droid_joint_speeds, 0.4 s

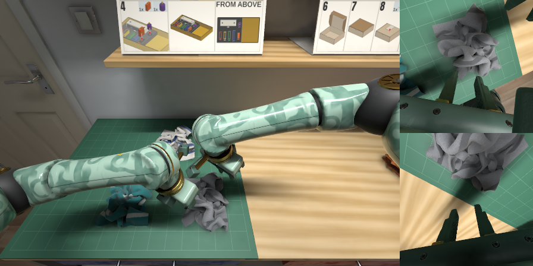R joints 102 14 -112 101 113 -103 -17, 454 -84 918, 15 -28 -95, 69 72 -11, 32. L joints 66 29 -78 123 91 -106 88, 377 39 902, 13 -23 -96, -56 -82 11, 32. Torso joints 326. Base. Head 0 43. Camera 154 0 1367, 73 0 -68, 0 -100 0

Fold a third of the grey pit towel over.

[-0.01, 0.14, -0.02, 0.32, -0.09, 0.24, 0.59, 0.71, 0.03, 0.01, -0.06, -0.01, 0.12, -0.05, -0.51, 0.71, 0.000, 0.000, 0.000, 0.000, 0.00, 0.00]
